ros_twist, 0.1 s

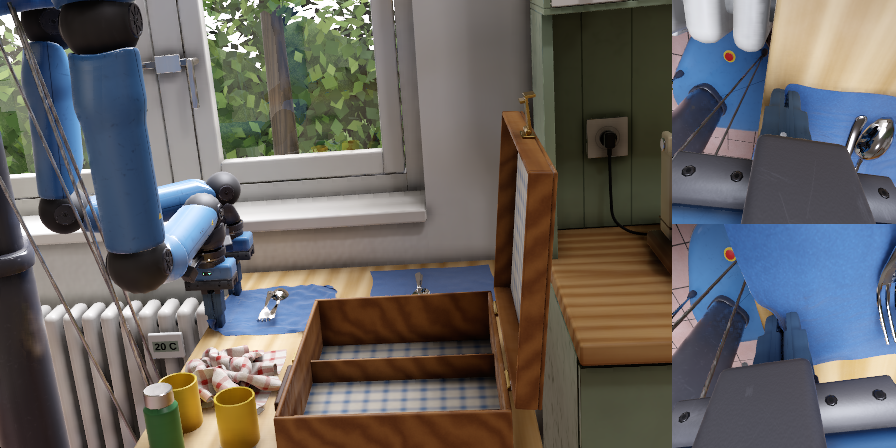R 259 40 13, -1 1 -100, 84 -54 -1, 6. L 350 184 13, -1 1 -100, 84 -54 -2, 2. Base. Camera -185 -1514 659, 41 87 -28, 89 -45 -10

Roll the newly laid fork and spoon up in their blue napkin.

right_twist: {linear: {x: 0.005, y: -0.013, z: 0.008}, angular: {x: 0.00, y: 0.00, z: 0.00}}
right_gripper: {position: 0.004}
left_twist: {linear: {x: 0.009, y: -0.006, z: 0.000}, angular: {x: 0.00, y: 0.00, z: 0.00}}
left_gripper: {position: 0.003}
cmd_vel: {linear: {x: 0.000, y: 0.000}, angular: {z: 0.00}}
